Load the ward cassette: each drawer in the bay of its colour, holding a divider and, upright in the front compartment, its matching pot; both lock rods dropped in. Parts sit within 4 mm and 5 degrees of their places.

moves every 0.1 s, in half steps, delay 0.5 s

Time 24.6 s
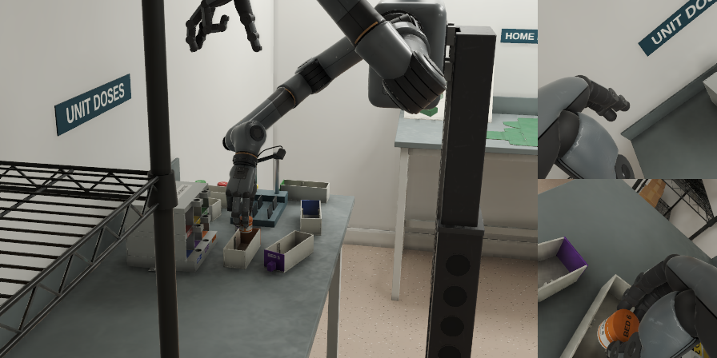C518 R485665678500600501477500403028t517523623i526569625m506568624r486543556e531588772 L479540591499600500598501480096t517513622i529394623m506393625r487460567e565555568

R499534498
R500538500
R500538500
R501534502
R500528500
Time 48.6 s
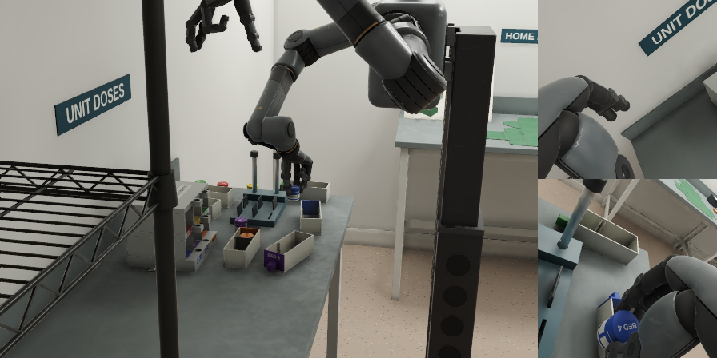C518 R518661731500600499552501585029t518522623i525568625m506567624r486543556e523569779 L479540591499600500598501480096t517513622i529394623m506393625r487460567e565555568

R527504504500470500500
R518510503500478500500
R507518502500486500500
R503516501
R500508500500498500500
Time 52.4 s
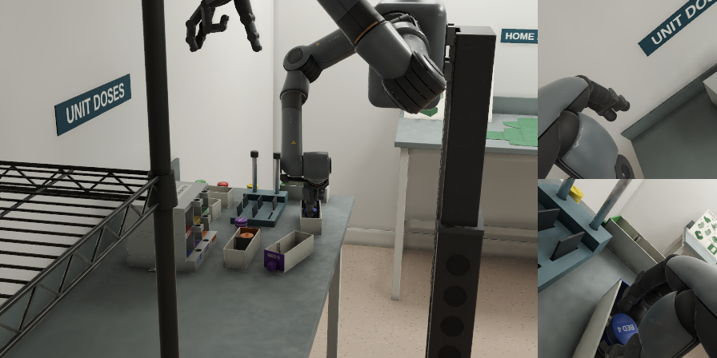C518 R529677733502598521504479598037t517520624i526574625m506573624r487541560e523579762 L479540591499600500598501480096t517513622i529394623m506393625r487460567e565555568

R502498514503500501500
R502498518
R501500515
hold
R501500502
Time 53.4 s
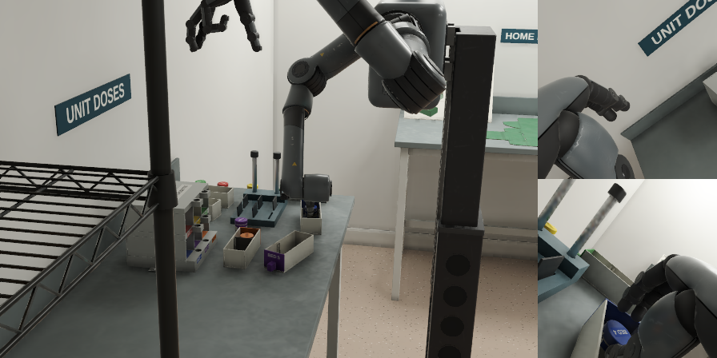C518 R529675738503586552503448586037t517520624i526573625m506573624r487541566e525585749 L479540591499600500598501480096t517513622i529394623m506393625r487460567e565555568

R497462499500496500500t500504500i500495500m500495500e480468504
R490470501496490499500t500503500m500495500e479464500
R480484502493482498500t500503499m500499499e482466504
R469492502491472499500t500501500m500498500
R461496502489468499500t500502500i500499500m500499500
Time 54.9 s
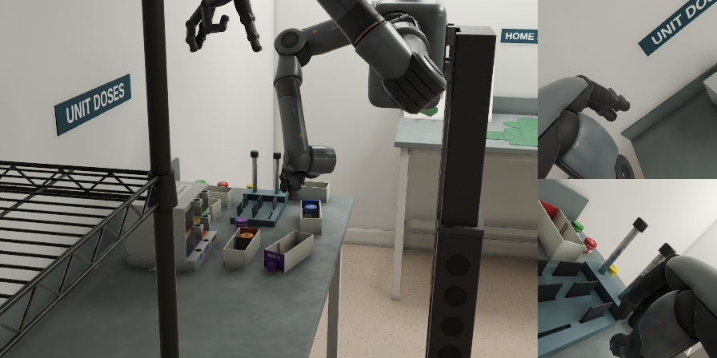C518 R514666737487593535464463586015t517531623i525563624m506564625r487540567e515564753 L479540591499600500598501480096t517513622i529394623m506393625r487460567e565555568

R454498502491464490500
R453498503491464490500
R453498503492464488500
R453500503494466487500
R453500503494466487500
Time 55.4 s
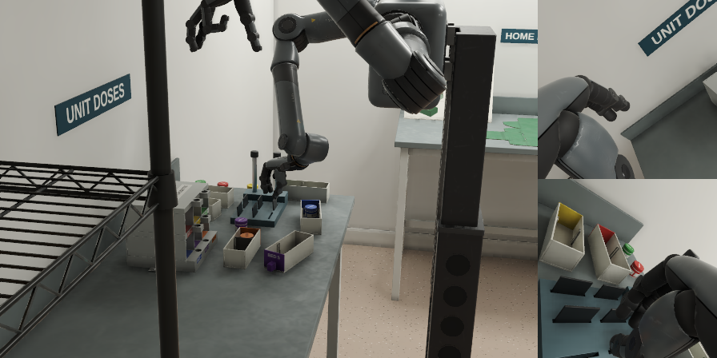C518 R500666738485597518433476570016t517531623i525564624m506564624r487541567e514555761 L479540591499600500598501480096t517513622i529394623m506393625r487460567e565555568

R453502503494466487500
R458506501494468489500
R466510500495474491500
R481516500498482494500
R492520501499490498500
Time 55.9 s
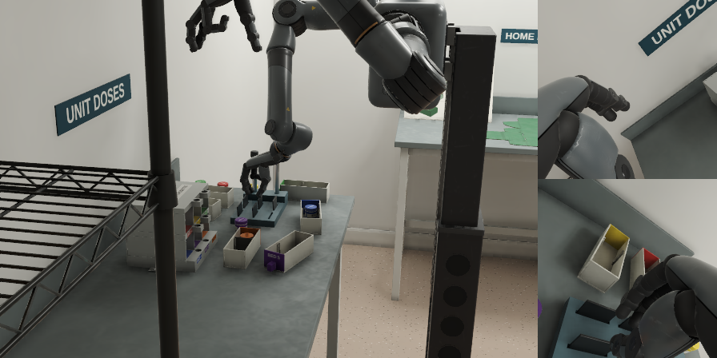C518 R489666738490599507413488548016t517531623i525564624m506564624r487541567e514544766 L479540591499600500598501480096t517513622i529394623m506393625r487460567e565555568

R500516500499496498500
hold
hold
R500512500
R498522501500502500500
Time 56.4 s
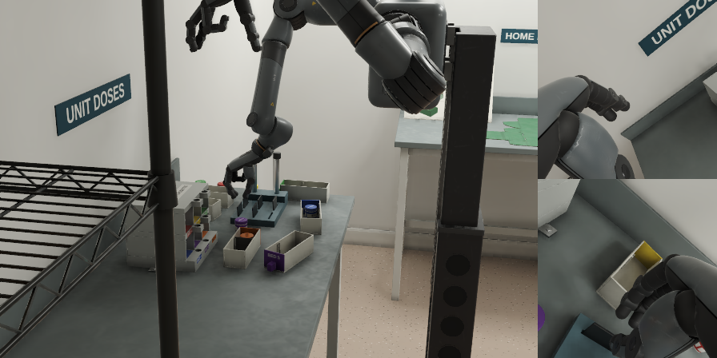C518 R478668738500600501402499522016t517531623i525564624m506564624r487541567e514541768 L479540591499600500598501480096t517513622i529394623m506393625r487460567e565555568

R499526503
R498522501
R500514500
hold
hold
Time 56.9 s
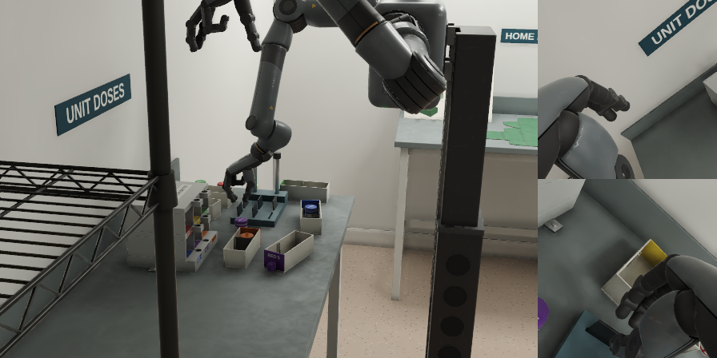C518 R478671738501600501402500520016t517531623i525564624m506564624r487541567e514543768 L479540591499600500598501480096t517513622i529394623m506393625r487460567e565555568

hold
Rt500504500i500496500m500496500
hold
Rt500504500i500496500m500496500
Rt500504500i500495500m500496500
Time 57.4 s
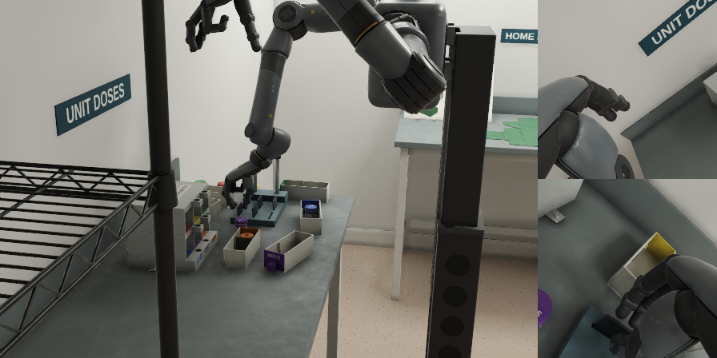C518 R477676738501600501402500520016t517531623i525564624m506564624r487541567e514548767 L479540591499600500598501480096t517513622i529394623m506393625r487460567e565555568

Rt500504500m500496500
Rt500504500i500495500m500496500
Rt500504500i500495500m500495500
Rt500504500i500495500m500495500
Rt500501500i500499500m500500499
Rt501506498i500498499m500499499r500500499
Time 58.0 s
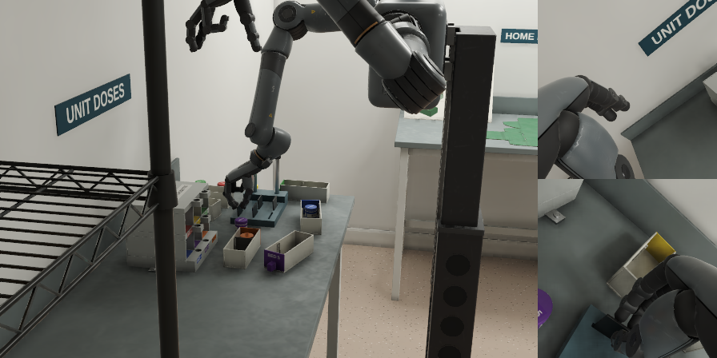C518 R477676738501600501402500520008t517535623i525560625m506559624r487541567e514548767 L479540591499600500598501480096t517513622i529394623m506393625r487460567e565555568

Rt501510496i500497498m500498498r500500497
Rt501511496i500495498m500496498
R500492500i499494498m500495498r500500497
R500476500r500500497
R500464500500506500500m500495498r500500497
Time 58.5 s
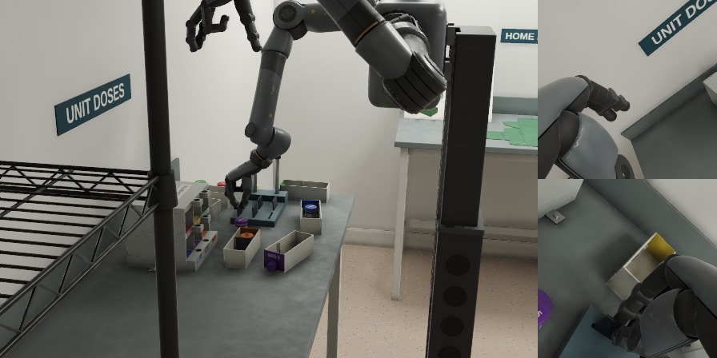C518 R477676738501600501402500520000t517537624i524554625m506554625r487541567e514547767 L479540591499600500598501480096t517513622i529394623m506393625r487460567e565555568

R504462499500512500500r500500497
R510462499500522500500
R518462498500528500500r500500497
R528464497500532500500
R539470498500536500500
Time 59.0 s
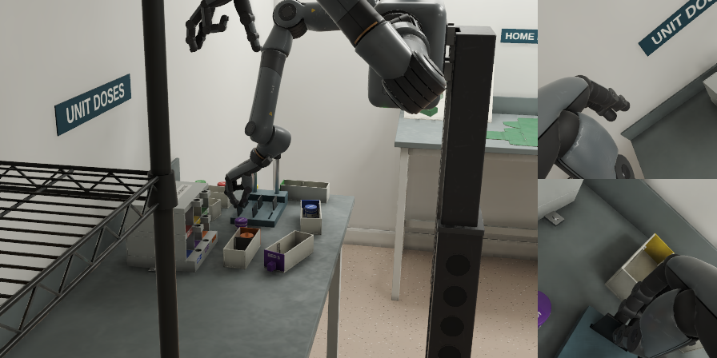C518 R477674738501600501402500521000t517539623i524554625m506555624r487541563e514546768 L479540591499600500598501480096t517513622i529394623m506393625r487460567e565555568

R545478496500536500500r500501498
R549484495500536500500
R553490493500536500500
R553496495499536498500r500502499
R553498495499536498500
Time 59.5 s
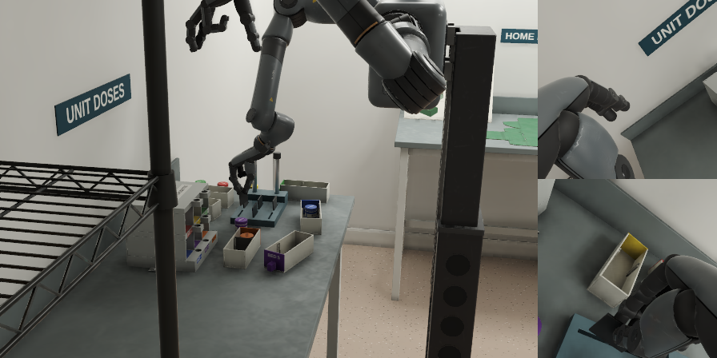C518 R481664738500600501408500540000t517539623i524554625m506554624r487541559e514539769 L479540591499600500598501480096t517513622i529394623m506393625r487460567e565555568

R553500495500536500500
R553500493502536499500
R553502493502536499500
R553500493500536500500
R553500495500536500500
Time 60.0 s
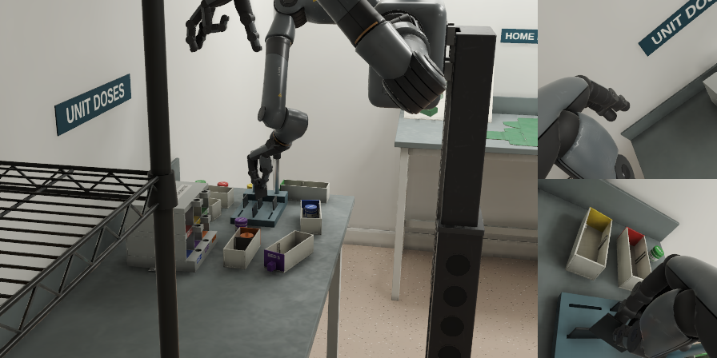C518 R494659736500600500427500568000t517539623i524554625m506554624r487542557e514540769 L479540591499600500598501480096t517513622i529394623m506393625r487460567e565555568

R551500496500536500500
R551502496500536500500
R553500493499536498500e503522501
R553500493499536498500e503520501
R547502495500534500500
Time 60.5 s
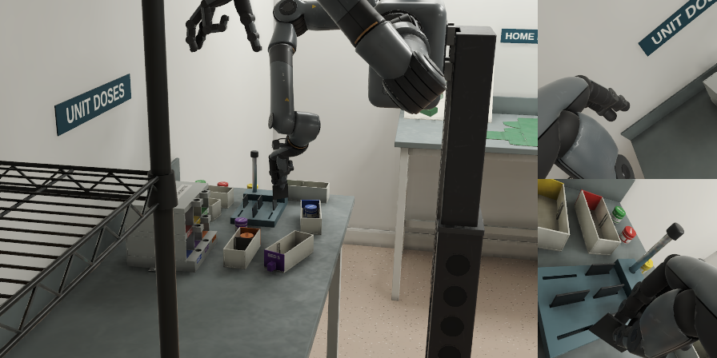C518 R509659735500600501454499589000t517539623i524554625m506554624r486543556e514546768 L479540591499600500598501480096t517513622i529394623m506393625r487460567e565555568

R541506495500530500500
R530512496500522500500
R516518499500512500500
R506518500
R500510500499502498500
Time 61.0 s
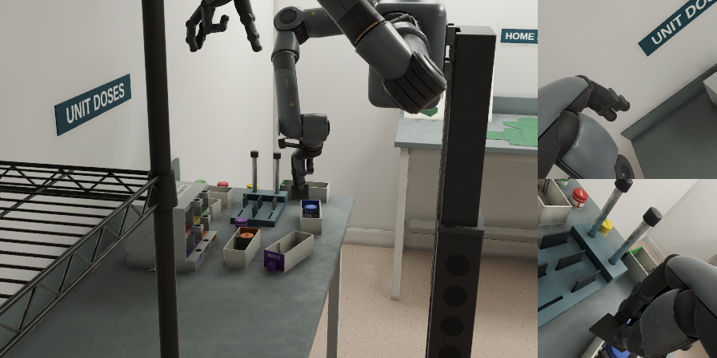C518 R521659733501600500483500599000t517539623i524554625m506554624r486543556e515552768 L479540591499600500598501480096t517513622i529394623m506393625r487460567e565555568

R500502500
hold
hold
R500500500503498501500i499493497
R499502498504498501500
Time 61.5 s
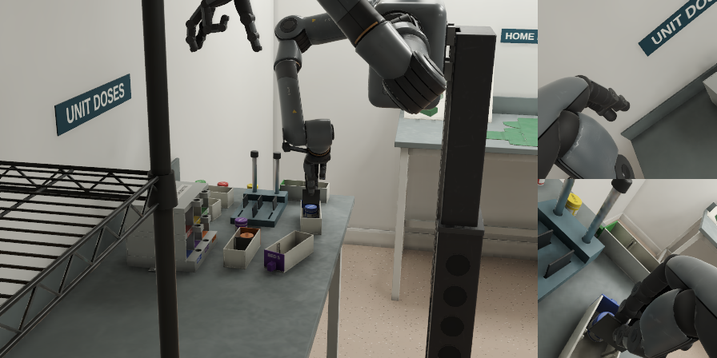C518 R529662732500600501503499600000t517539623i524554625m506554624r486543556e516558768 L479540591499600500598501480096t517513622i529394623m506393625r487460567e565555568

R499502498506498500500
R501502497506496500500
R501502497506496500500
R501504497506498500500
R502508499504498501500
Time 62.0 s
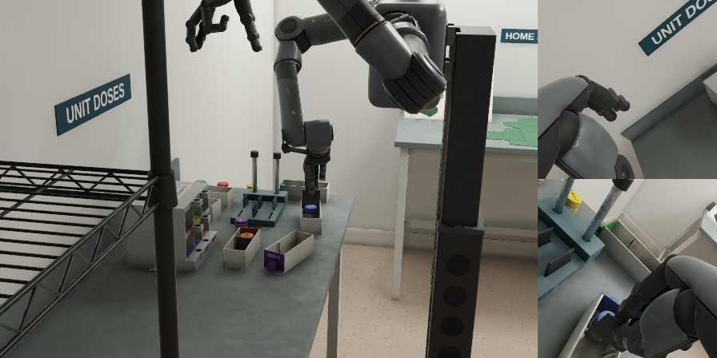C518 R529663732501600501504499600000t517539623i524554625m506554624r486543556e516559768 L479540591499600500598501480096t517513622i529394623m506393625r487460567e565555568

R500512500
R500516500
R500518500
R500522500
R500528500
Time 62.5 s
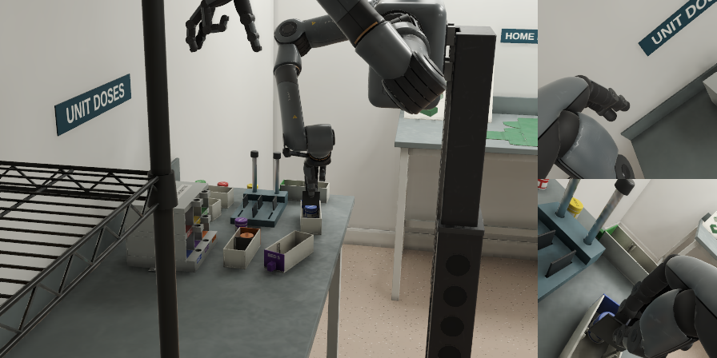C518 R529664732501600507501493600000t517539623i524554625m506554624r486543556e516560764 L479540591499600500598501480096t517513622i529394623m506393625r487460567e565555568

R500532500
R500528500
R500518500
R500506500
hold
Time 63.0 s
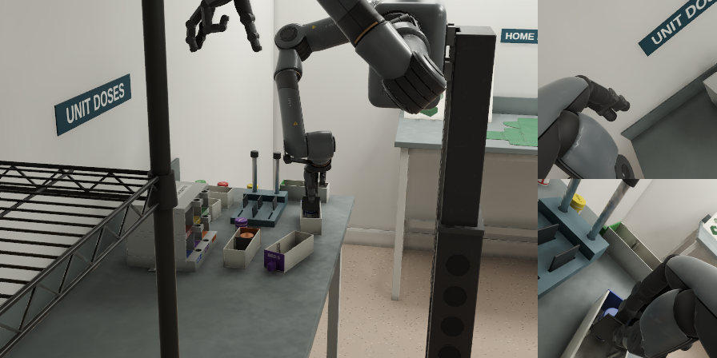C518 R529668732500600508500492600000t517539623i524554625m506554624r486543556e516564762 L479540591499600500598501480096t517513622i529394623m506393625r487460567e565555568

hold
R500498500t502507498i500495499m500497499
Rt501503499i500498499m500499499
R500498500t500499500i500501500m500501500
R500496500t500499500
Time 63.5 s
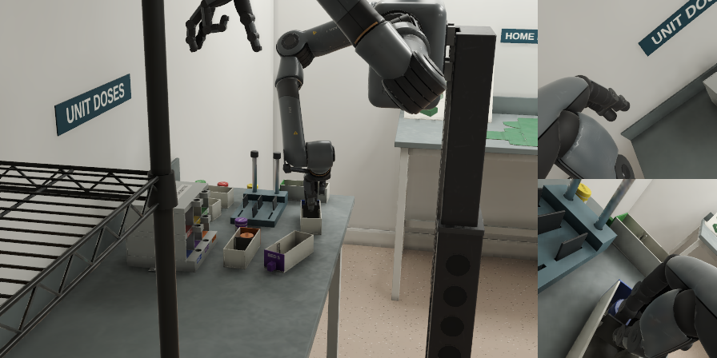C518 R529674732500600508500492600000t517539623i524554625m506554624r486543556e517568761 L479540591499600500598501480096t517513622i529394623m506393625r487460567e565555568

Rt500498500i500502500m500502500
R500494500t500498500i500502500m500503500
R501478502t500494500i501506500m500506500r500499502
R501462502t500489500i501511500m500511500r500498505
R500448500t500485500i501516500m500515500r500497506
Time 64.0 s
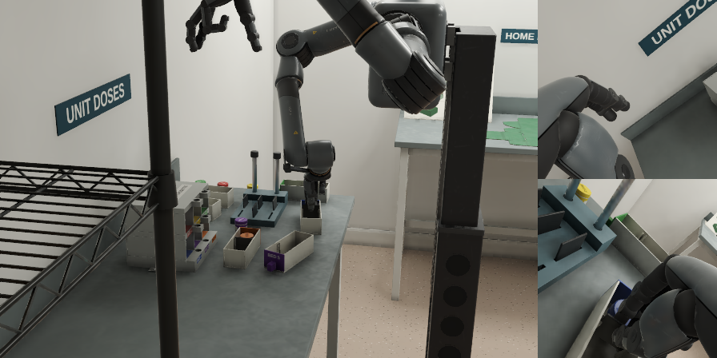C518 R529674732500600507500493600000t517538624i524555625m506555624r486543556e517567761 L479540591499600500598501480096t517513622i529394623m506393625r487460567e565555568

R500444500502502499500t500483500i502518500m500517500r500498507
R500458500502510499500r500499505
R500474500500520500500r500500504
R498478501500528500500
R499474503500534500500
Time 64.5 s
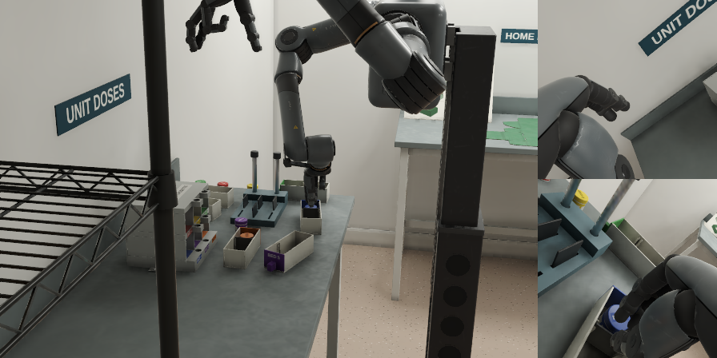C518 R529670732500600507500493600009t517534624i525559625m506560624r486543557e516564762 L479540591499600500598501480096t517513622i529394623m506393625r487460567e565555568

R497472505500538500500
R497470505498538501500
R496470506498538501500
R496472506499538498500
R494472508499538498500
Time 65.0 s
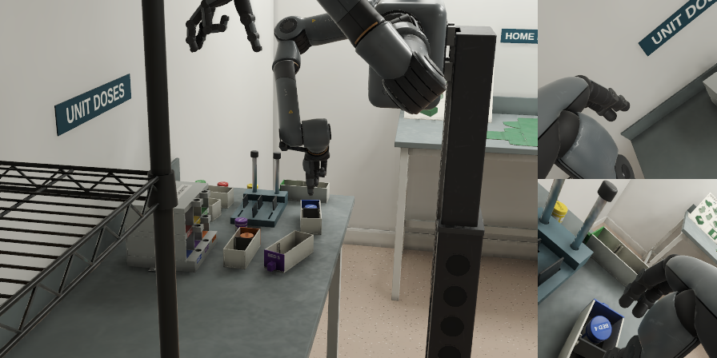C518 R529659731501600508510492599047t517515624i526579625m506578624r487540566e515558766 L479540591499600500598501480096t517513622i529394623m506393625r487460567e565555568

R494472508500538500500
R493474511500538500500
R491474511500538500500
R490474514498540501500
R490476514498538501500
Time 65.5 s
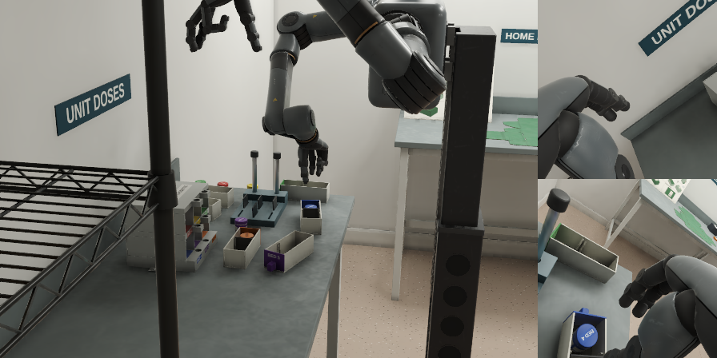C518 R528651733504600506547493588048t517515624i526579625m506579624r487540566e518556775 L479540591499600500598501480096t517513622i529394623m506393625r487460567e565555568

R488478516500538500500
R487478517500538500500
R487480519500538500500
R487482519500538500500
R485482519501538502500
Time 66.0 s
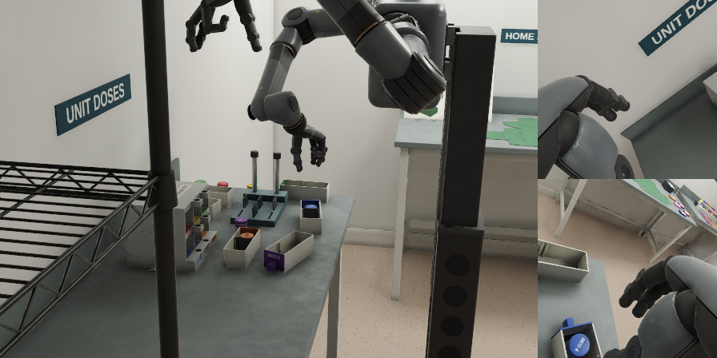C518 R527644735505600505572493569048t517515624i526579625m506579624r487540566e522553785 L479540591499600500598501480096t517513622i529394623m506393625r487460567e565555568

R484482522501538502500
R484484522500540500500
R484486522498540501500
R484488522498538501500
R485490524500538500500
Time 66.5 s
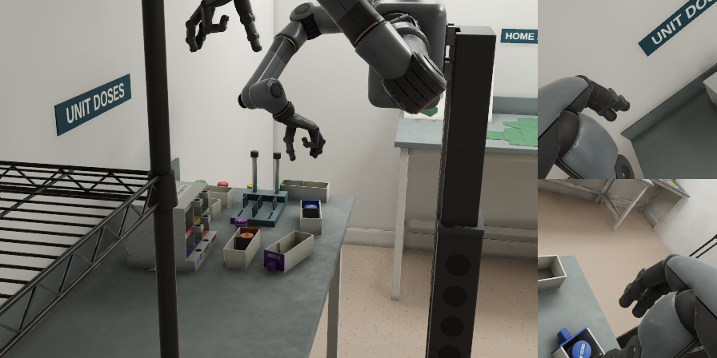C518 R523638740506600502593494535048t517515624i526579625m506579624r487540566e528550795 L479540591499600500598501480096t517513622i529394623m506393625r487460567e565555568

R483490525500538500500
R482492523501538502500
R482492523501538502500
R483492525500538500500
R483492525500538500500
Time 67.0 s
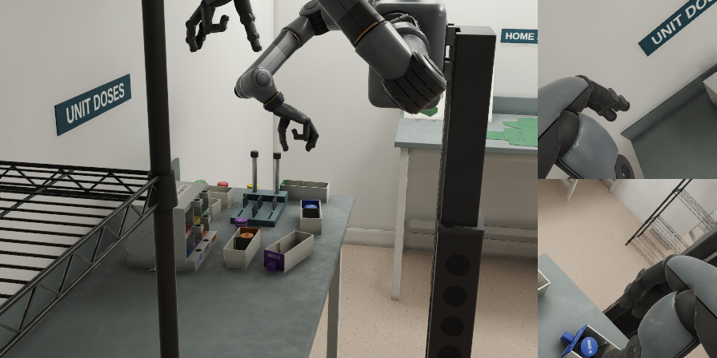C518 R519633745505600500600495500048t517515624i526579625m506579624r487540566e536548803 L479540591499600500598501480096t517513622i529394623m506393625r487460567e565555568

R483494525500538500500
R483496525500538500500
R483498525501538502500
R483496525501538502500
R483496525500538500500
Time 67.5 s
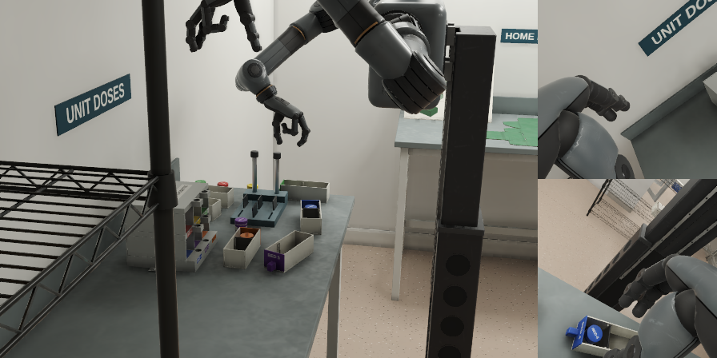C518 R514631752505600498593495464048t517515624i526579625m506579624r487540566e543547810 L479540591499600500598501480096t517513622i529394623m506393625r487460567e565555568

R483498525500538500500
R483498525501538502500
R483498525501538502500
R483500525500538500500
R481500525500538500500
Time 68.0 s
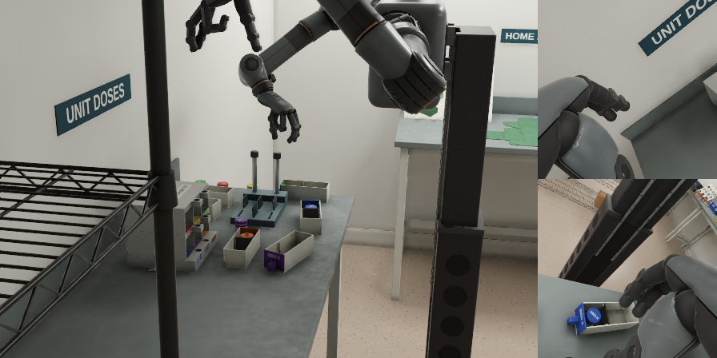C518 R509630758503600497575496434048t517515624i526579625m506579624r487540566e551546814 L479540591499600500598501480096t517513622i529394623m506393625r487460567e565555568

R481500525501538502500
R483500525501538502500e526488508
R485502524500540500500e523488507
R482502523500540500500
R483502525501538502500
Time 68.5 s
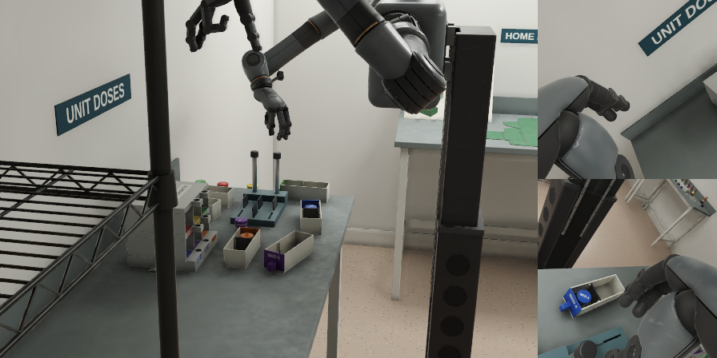C518 R504629765502600497547497412048t517515624i526579625m506579624r487540566e559545818 L479540591499600500598501480096t517513622i529394623m506393625r487460567e565555568

R483504525501538502500
R483504525500538500500
R482506523500538500500
R483508525500538500500
R482508523500538500500
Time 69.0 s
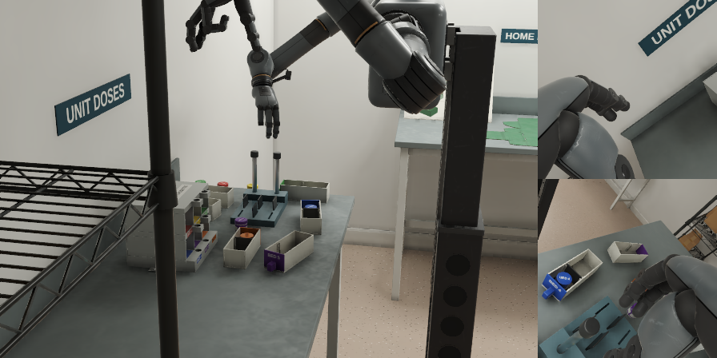C518 R499630771501600497512497401048t517515624i526579625m506579624r487540566e565542820 L479540591499600500598501480096t517513622i529394623m506393625r487460567e565555568

R483510525503540501500
R484512522503538501500
R486514521500538500500
R486516521500538500500
R485518519500538500500
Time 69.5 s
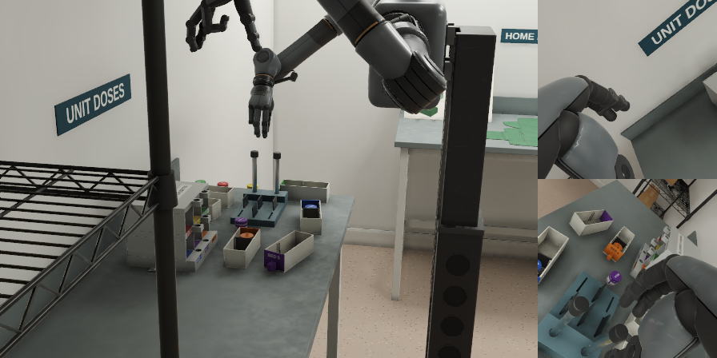C518 R495631778500600497477498403048t517515624i526579625m506579624r487540566e570542821 L479540591499600500598501480096t517513622i529394623m506393625r487460567e565555568

R487518517500538500500
R488520516502538499500
R490524516502538499500
R490526514501538502500
R491526511501538502500
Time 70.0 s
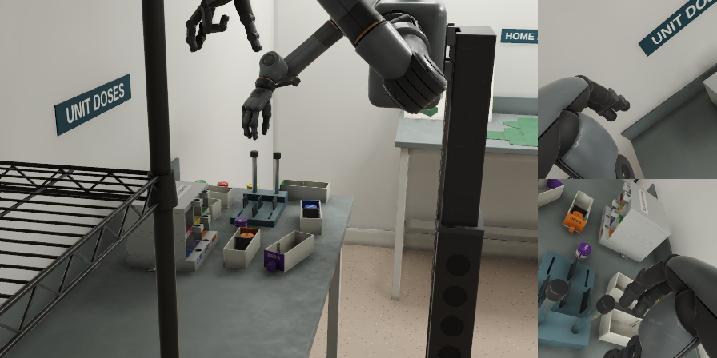C518 R490635784500600499443499418048t517515624i526579625m506579624r487540566e574541822 L479540591499600500598501480096t517513622i529394623m506393625r487460567e565555568

R492528509500538500500
R494528506500538500500
R497526503502536499500
R498516501502522499500
hold
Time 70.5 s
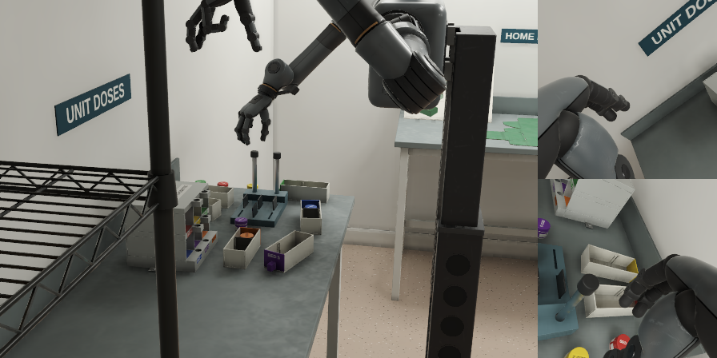C518 R487641788500600499418499443048t517515624i526579625m506579624r487540566e574542822 L479540591499600500598501480096t517513622i529394623m506393625r487460567e565555568

hold
R501500502500500500500
R503502501500502500500
R500510500500512500500
R497518499500522500500
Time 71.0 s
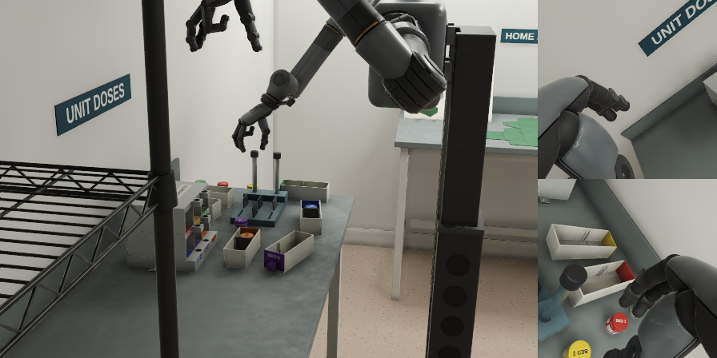C518 R486647790500600500404500471048t517515624i526579625m506579624r487540566e568539821 L479540591499600500598501480096t517513622i529394623m506393625r487460567e565555568

R498528501500520500500
R500538500500512500500
R503552501
R501562502
R501568502
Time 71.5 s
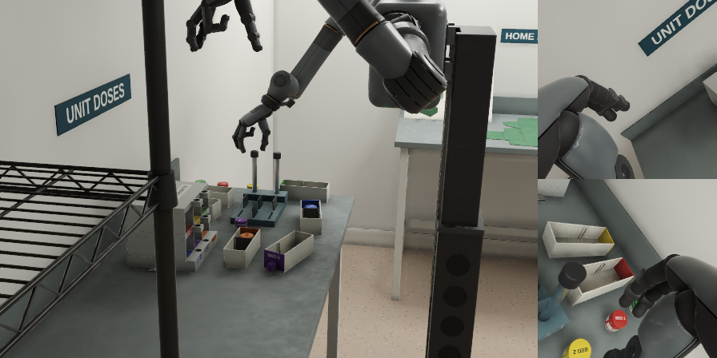C518 R486649790500600500403500475048t517515624i526579625m506579624r487540566e566538820 L479540591499600500598501480096t517513622i529394623m506393625r487460567e565555568

R501568502
R502558499
R502544499
R500524500
hold
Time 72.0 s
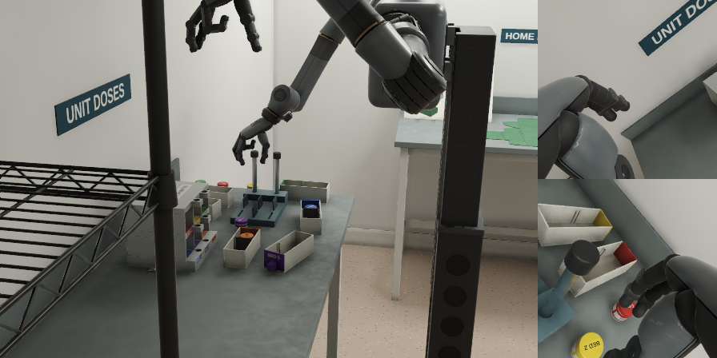C518 R486660790500600500401500484048t517515624i526579625m506579624r487540566e561545819 L479540591499600500598501480096t517513622i529394623m506393625r487460567e565555568

hold
hold
R500512500
R499524498
R499530498
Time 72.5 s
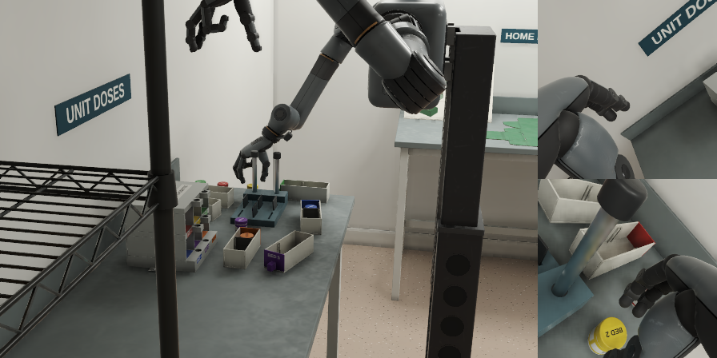C518 R486674790500600500401500484048t517515624i526579625m506579624r487540566e562559818 L479540591499600500598501480096t517513622i529394623m506393625r487460567e565555568

R498526501502500499500
R501516502
R500504500500500500500
hold
R500500500
